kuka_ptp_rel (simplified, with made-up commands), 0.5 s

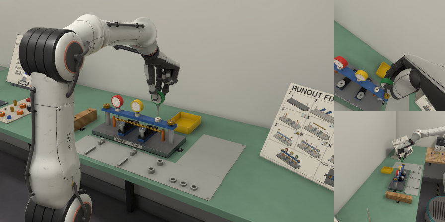R joints -9 3 97 -21 50 1, 660 99 200, 1 0 -100, 100 0 1, 12, tips 21 50 177, 34 83 178, 8 84 178, -15 61 80, -31 59 72. Torso joints 373. Base. Camera -307 -487 651, 79 45 -42, 49 -87 0

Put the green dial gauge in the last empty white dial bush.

PTP_REL {A1 -0.60, A2 0.20, A3 0.95, A4 -1.81, A5 -0.97, A6 2.70}
GRIP(0.2)
